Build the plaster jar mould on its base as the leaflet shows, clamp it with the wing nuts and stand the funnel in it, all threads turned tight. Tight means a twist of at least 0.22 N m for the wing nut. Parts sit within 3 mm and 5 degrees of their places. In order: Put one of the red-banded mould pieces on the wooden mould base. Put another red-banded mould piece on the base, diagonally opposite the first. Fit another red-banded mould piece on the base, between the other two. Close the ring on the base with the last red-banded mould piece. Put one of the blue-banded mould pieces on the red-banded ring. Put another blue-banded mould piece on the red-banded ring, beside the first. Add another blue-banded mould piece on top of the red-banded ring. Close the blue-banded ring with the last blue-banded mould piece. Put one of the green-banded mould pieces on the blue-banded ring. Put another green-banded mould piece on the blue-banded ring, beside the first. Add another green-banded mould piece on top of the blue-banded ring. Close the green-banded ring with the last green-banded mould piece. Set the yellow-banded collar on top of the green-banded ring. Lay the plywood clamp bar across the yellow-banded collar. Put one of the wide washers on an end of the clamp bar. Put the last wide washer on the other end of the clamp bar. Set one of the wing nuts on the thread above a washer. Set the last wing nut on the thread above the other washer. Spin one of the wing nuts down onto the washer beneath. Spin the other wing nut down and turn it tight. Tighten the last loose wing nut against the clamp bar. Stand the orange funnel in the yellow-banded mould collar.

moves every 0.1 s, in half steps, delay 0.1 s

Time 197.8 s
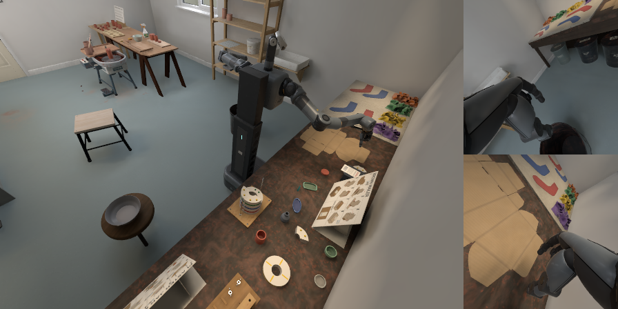C546 R751738513510594466570518570041t517508624i527585625m506544574r487540566e645677499 L550735771505600499406504466031t516486623i526422625m506456575r487460566e486653695

R498552384490498495500
R499554396492498497500
R498560416
R500558438498500498500
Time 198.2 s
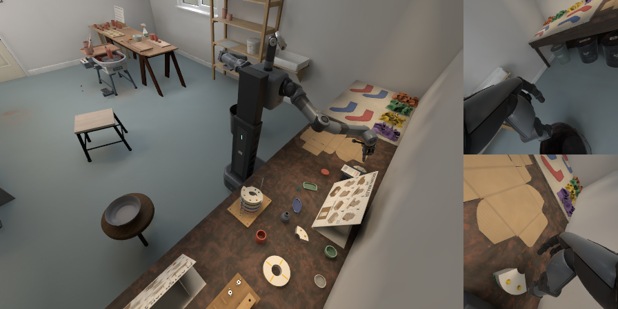C546 R750751488513591461568520570041t517507624i527585625m506544574r487540566e645680499 L550735771505600499406504466031t516486623i526422625m506456575r487460566e486653695

R501548466
R499534490
R500518500
hold
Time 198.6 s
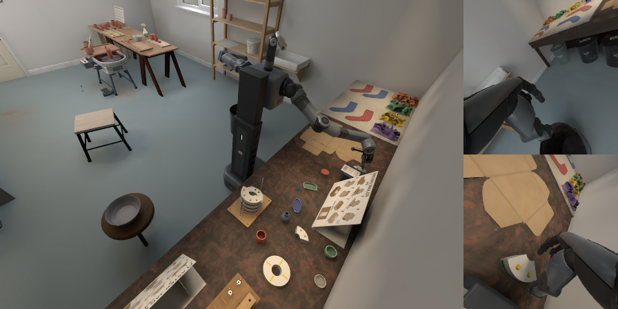C546 R750760481513591461568521570041t517507624i527585625m506544574r487540566e648684504 L550735771505600499406504466031t516486623i526422625m506456575r487460566e486653695

hold
hold
R491506495
R485516491
R485532493
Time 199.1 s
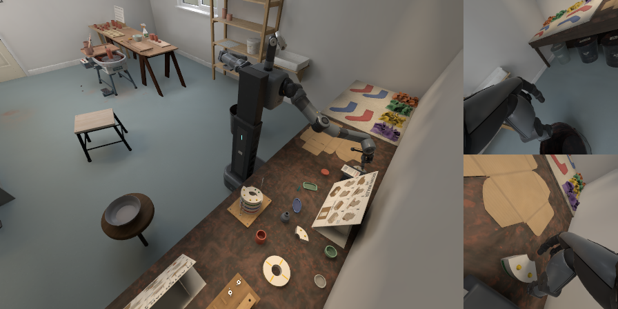C546 R750761481513591460568521570041t517507624i527585625m506544574r487540566e648685504 L550735771505600499406504466031t516486623i526422625m506456575r487460566e486653695

R490542495
R496538496
R498528498
R498516500
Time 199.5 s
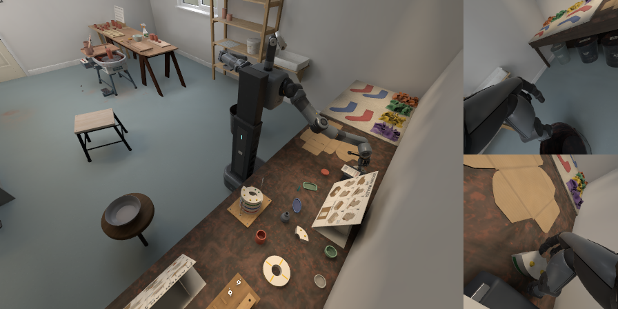C546 R747769480513591460568521570041t517507624i527585625m506544574r487540566e649688507 L550735771505600499406504466031t516486623i526422625m506456575r487460566e486653695

hold
R500498500
Rt500501500i500497500
Rt500507500i499492500
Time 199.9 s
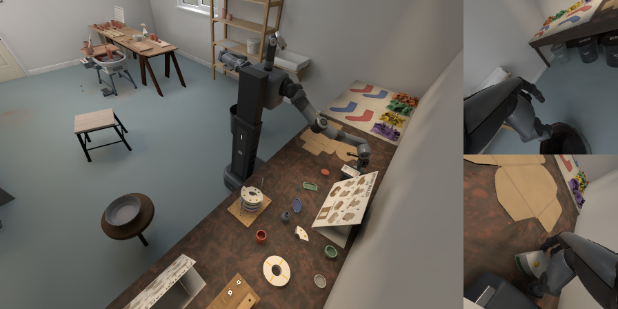C546 R747771480513591460568521570041t517507624i527585625m506544574r487540566e649689508 L550735771505600499406504466031t516486623i526422625m506456575r487460566e486653695

Rt500510500i499488500
Rt500509500i499488500
Rt500508500i499493500
Rt500507500i499495500
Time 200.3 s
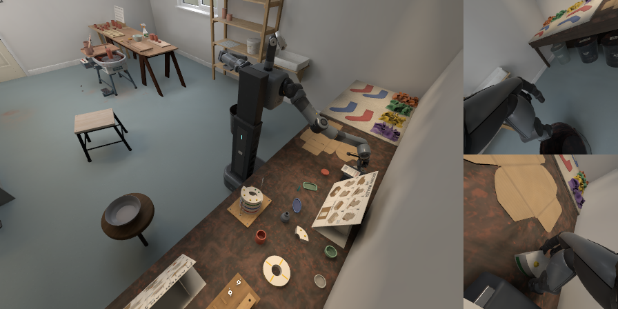C546 R747771480513591460568521570026t517516624i526573625m506544574r487540566e649689508 L550735771505600499406504466031t516486623i526422625m506456575r487460566e486653695

Rt500501499i499494499
Rt501511497i499484495m500500498r500501498
Rt502522494i498474491m500500497r500500497
Rt503527493i498474490m500500497r500500497
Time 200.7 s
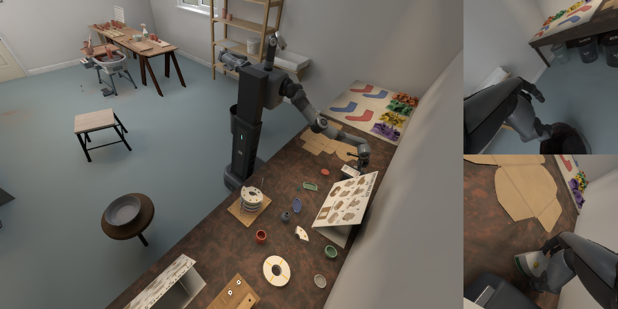C546 R747771480513591460568521570023t516517624i526570625m506544574r487540566e649689508 L550735771505600499406504466031t516486623i526422625m506456575r487460566e486653695

Rt504529493i498473491m500500497r500500497
Ri498473490m500500497r500500497
Rm500500497r500500497
Rt506521496i498479494m500500497r500500497
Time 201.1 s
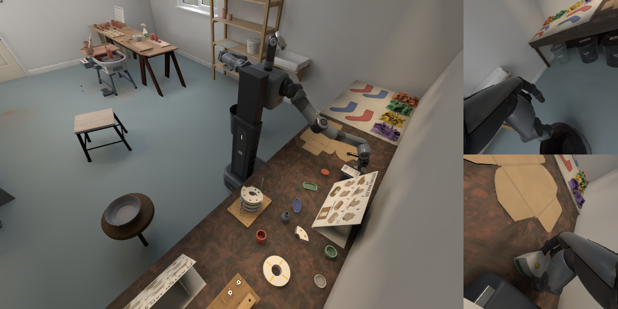C546 R747771480513591460568521570021t514519623i525569625m506544570r487540562e649689508 L550735771505600499406504466031t516486623i526422625m506456575r487460566e486653695

Rt506513498i499487496m500500497
R500496500t506511498i499489497m500500497r500501497
R500486500m500500497
R500470500
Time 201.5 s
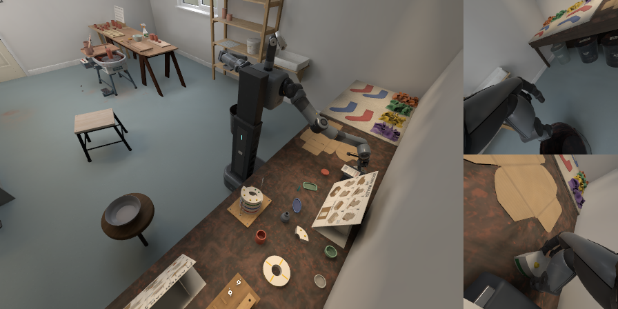C546 R747770480513591460568521570022t516518623i526570625m506544566r487541558e649689507 L550735771505600499406504466031t516486623i526422625m506456575r487460566e486653695

R498450504t502513499i499487497m500501498r500501499
R499434510500504500500t502515498i499485496r500502499
R505418536500510500500t502518497i499482495
R510412565500516500500t502521496i498479494
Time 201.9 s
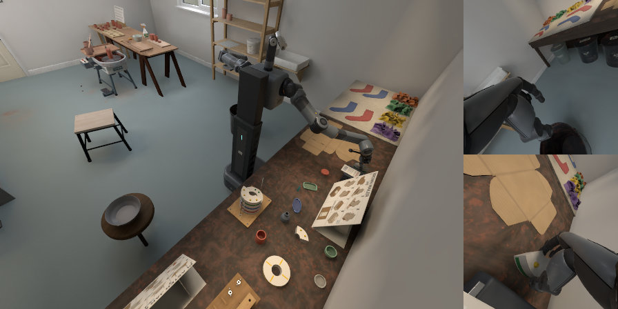C546 R747760480513591460569521569023t517518624i526570625m506545563r486542556e645685502 L550735771505600499406504466031t516486623i526422625m506456575r487460566e486653695

R512424593500520502500t503523495i498477492
R514438613500524502500t504526494i498475491
R509448624500528502500t505528493i498473490
R497452623500530502500
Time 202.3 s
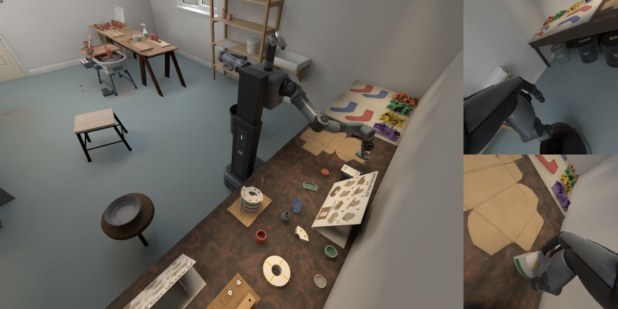C546 R750743500507591458579521558022t515518623i525569625m506545563r486543556e643678498 L550735771505600499406504466031t516486623i526422625m506456575r487460566e486653695

R474452619500530500500t506527493i498474490
R454452615500528500500t506525494i498475491
R435454604500526502500t506524494i498476491
R422454593502524502500t505523495i498476492
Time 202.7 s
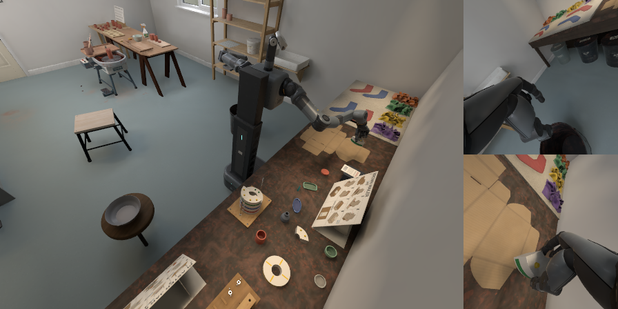C546 R747734523499590457589521542022t515519623i526569625m506545563r486543556e645678499 L550735771504600499406504466031t516486623i526422625m506456575r487460566e486653695

R419462578500520502500t505522495i498477492
R419472565500516502500e491498495
R430490552500510502500t505521496i498478493
R443506541
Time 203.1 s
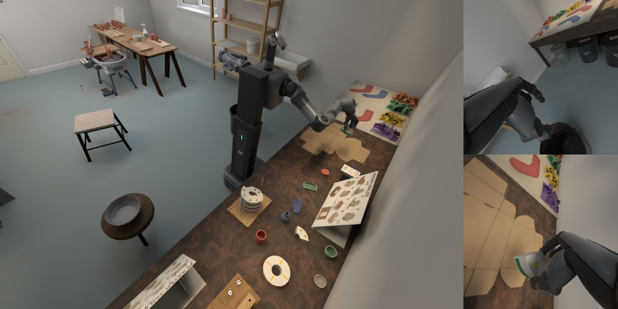C546 R728724545492591459595519525022t516518623i526569625m506545563r486543556e643678498 L550735771505600499406504466031t516486623i526422625m506456575r487460566e486653695

R466518525500502504500
R485522511i498479493
R494516505
hold
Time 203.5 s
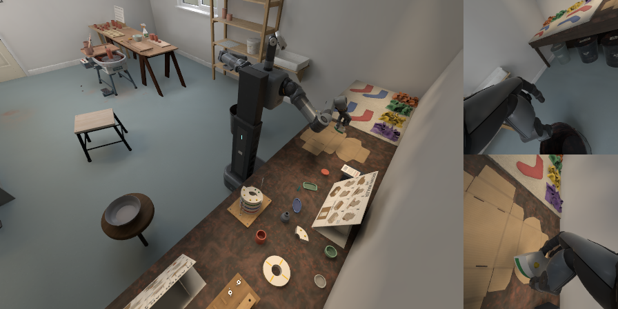C546 R720727551491591459595520523023t516518624i525569625m506545563r486543556e642679497 L550735771505600499406504466031t516486623i526422625m506456575r487460566e486653695

hold
hold
B498500500
B494500500
B487500499
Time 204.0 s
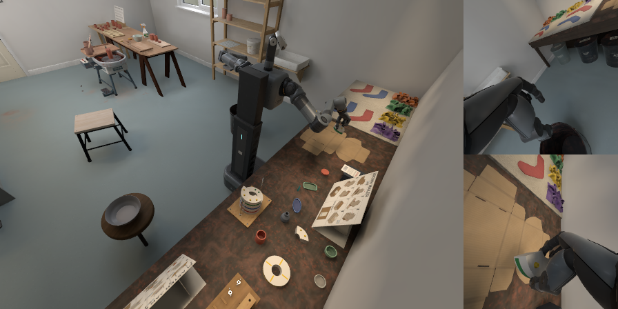C546 R719728551490591459595521523023t516518624i526569625m506545563r486543556e641680497 L550735771505600499406504466031t516486623i526422625m506456575r487460566e486653694

B480500498
B473500498
B467500498
B461500497
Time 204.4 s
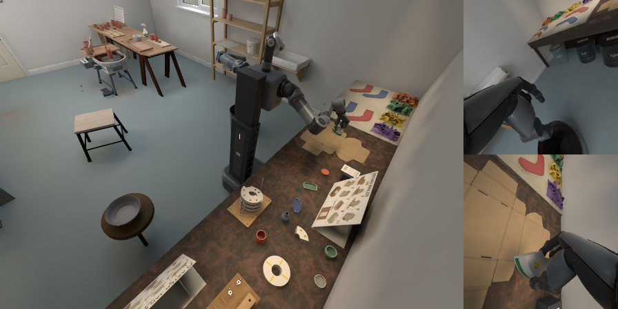C546 R714728544490591459595521523023t516518624i526569625m506545563r486543556e635679491 L545735765504600499406504467031t516486623i526422625m506456575r487460566e481653689

B456500497
B450500496
B445500496
B441500495
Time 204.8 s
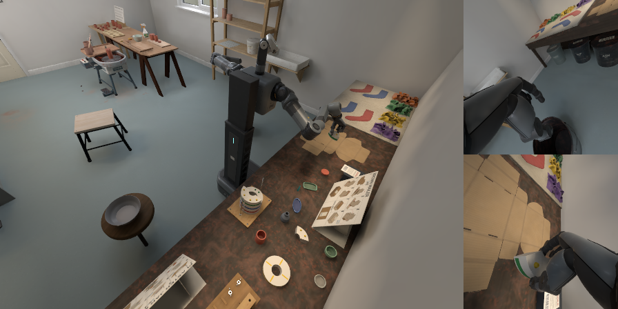C546 R702728532489591459595521522023t516518624i526569625m506545563r486543556e621679477 L535736754504600499406504467031t516486623i526422625m506456575r487460566e468653676

B438500495
B435500494
B432501494
B430501494
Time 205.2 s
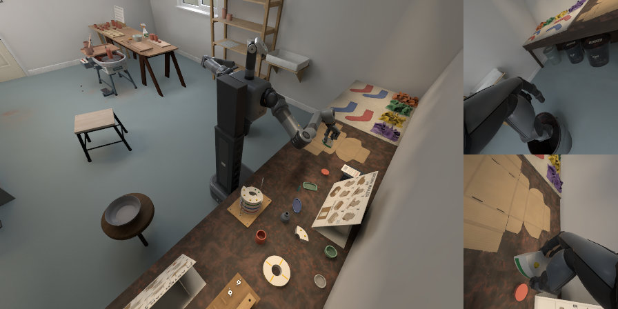C546 R680728508489591459596521521023t516518624i526569625m506545563r486543556e600679456 L516735732504600499405504469031t516486623i526422625m506456575r487460566e450653658

B429500496
B428500497
B429500495
B430501494
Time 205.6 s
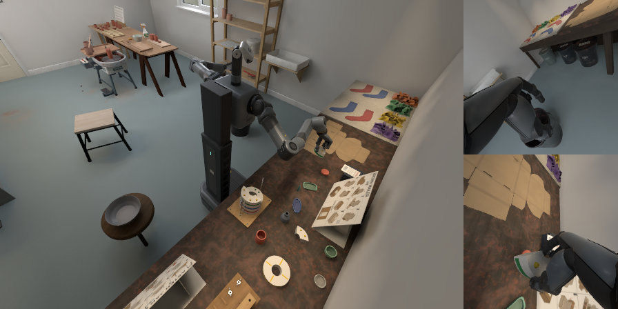C546 R657728483488591460596521519023t516518624i526569625m506545563r486543556e576680433 L496735711504600499405504470031t516486623i526422625m506456575r487460566e429653637

B431501494
B433500495
B436500497
B439500496
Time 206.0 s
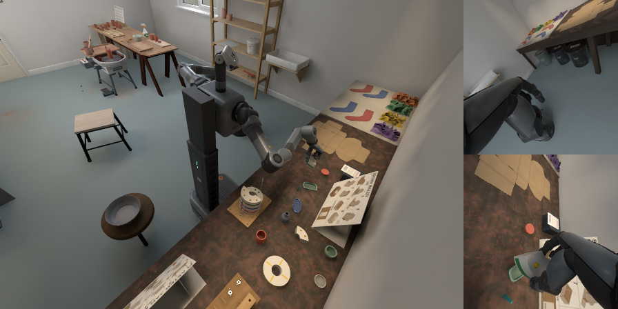C546 R634728460488591460596521517023t516518624i526569625m506545563r486543556e552680411 L478735690505600499404504472031t516486623i526422625m506456575r487460566e409653617

B443500495
B448500496
B453500496
B458500496
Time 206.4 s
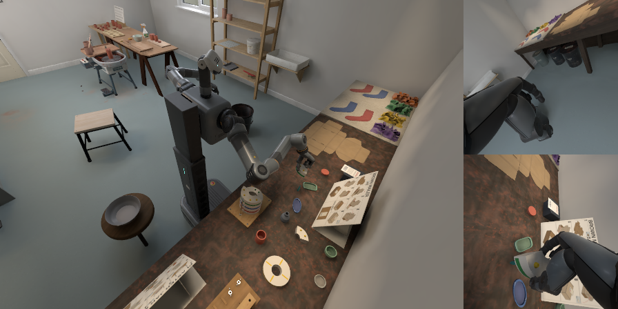C546 R614728441487591460596521516023t516518624i526569625m506545563r486543556e533680393 L461735673505600499404504473031t516486623i526422625m506456575r487460566e392653601

B464500497
B471500498
B477500498
B484500499
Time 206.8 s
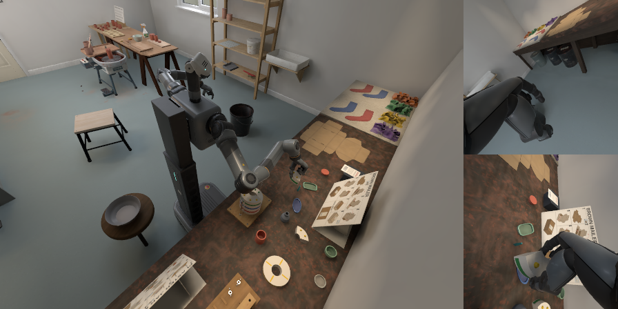C546 R601728428487591460597521515023t516518624i526569625m506545563r486543556e520680382 L450735662505600499404504474031t516486623i526422625m506456575r487460566e381653591

B490500499
B496500499
B500500492
B501500480
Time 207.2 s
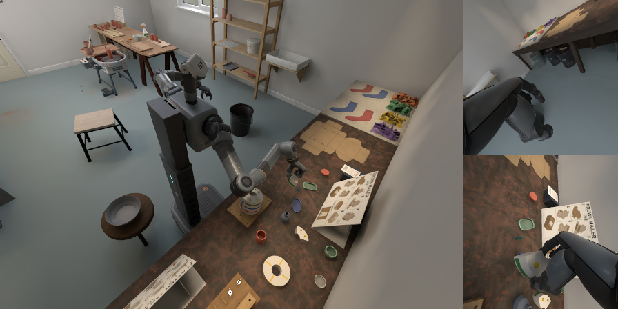C546 R597728425487591460597521515023t516518624i526569625m506545563r486543556e515680378 L447735658505600499403504474031t516486623i526422625m506456575r487460566e377653588

R502500500 L504500501 B500500466
R499500496 B500500455
R499500494 B500500445
L501498498 B500500437
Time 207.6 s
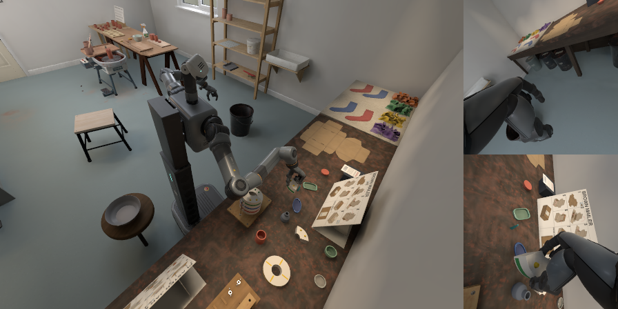C546 R594728414484591461597521508023t516518624i526569625m506545563r486543556e507679372 L461736658505600498402504481031t516486623i526422625m506456575r487460566e388653593

R499498498 L502500499 B500500431
B500500427
B500500424
B500500423
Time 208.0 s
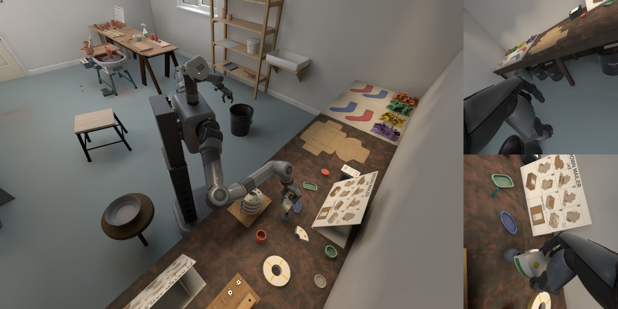C546 R577728380476591466597521486023t516518624i526569625m506545563r486543556e484680360 L502735648504600497400504503031t516486623i526422625m506456575r487460566e414653601

B500500425
L500500500 B500500429
B500500435
B500500443
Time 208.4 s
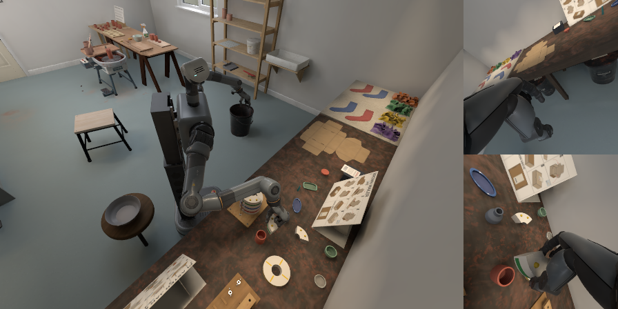C546 R553728351468591472591521465023t516518624i526569625m506545563r486543556e458680353 L540735629503600497404504526031t516486623i526422625m506456575r487460566e444653603

B500500453
R501498501 L499500501 B500500464
L497500503 B500500476
R502498504 B500500488
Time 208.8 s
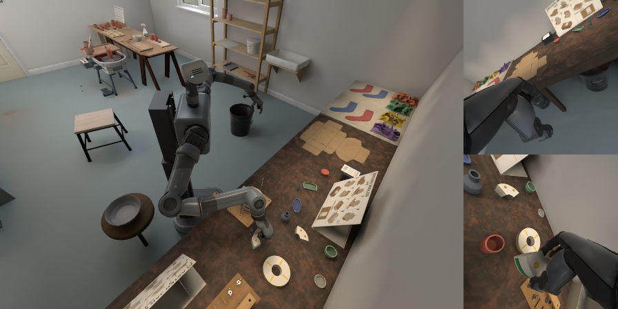C546 R533728336465591477585521451023t516518624i526569625m506545563r486543556e440680351 L563735612503600496409504540031t516486623i526422625m506456575r487460566e463653601

R502498504 L497500503
hold
hold
hold
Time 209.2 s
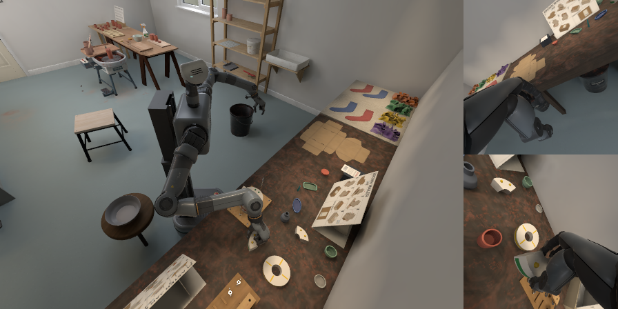C546 R531728334464591478584521450023t516518624i526569625m506545563r486543556e437680351 L565735610503600496409504542031t516486623i526422625m506456575r487460566e466653600

hold
R502490501500494500500
R503480505500486500500
R511472517500472500500
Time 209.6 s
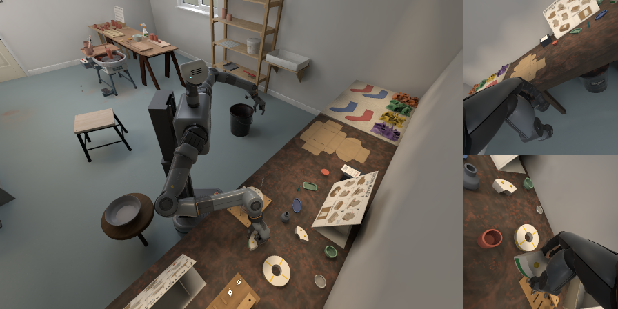C546 R531726334465591477585521452023t516518624i526569625m506545563r486543556e437679351 L565735610503600496409504542031t516486623i526422625m506456575r487460566e466653600

R522468529500458497500
R530472539500446497500
R535480545500436497500
R537488547501432498500e502482494
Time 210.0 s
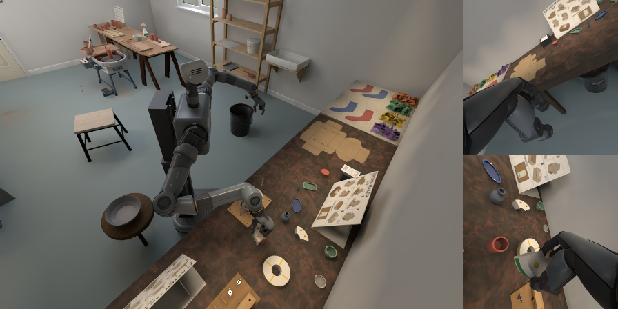C546 R537721341476591466597520485023t516518624i526569625m506545563r486543556e436677351 L565735610503600496409504542031t516486623i526422625m506456575r487460566e466653600

R535492542501430498500e504480493
R532494540500430497500e505484494
R529496537503430497500e508486494
R526494538503430497500
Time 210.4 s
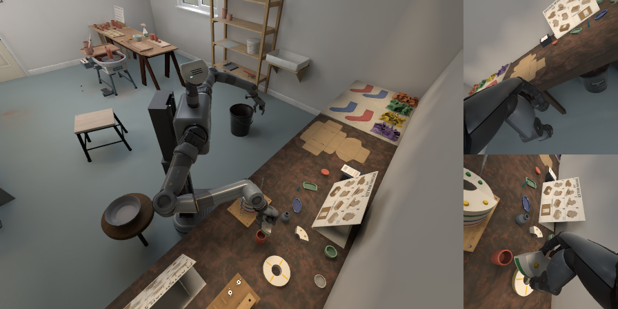C546 R544719349494591459593520530023t517518624i526569625m506545563r486543556e437674349 L565735610503600496409504542031t516486623i526422625m506456575r487460566e466653600

R523496538503430497500
R520496538501430498500
R517494538501430498500
R515494538503430500500
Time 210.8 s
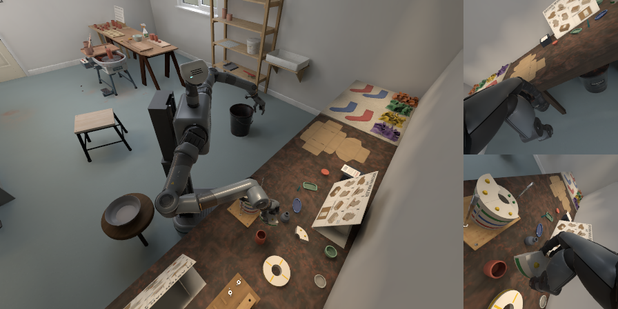C546 R551719358519591464560518578023t517518624i526569625m506545563r486543556e441671347 L565735610503600496409504542031t516486623i526422625m506456575r487460566e466653600

R512496539503430500500
R511496540503430500500
R508494541503430500500e546494495
R503494539503430500500e551490496
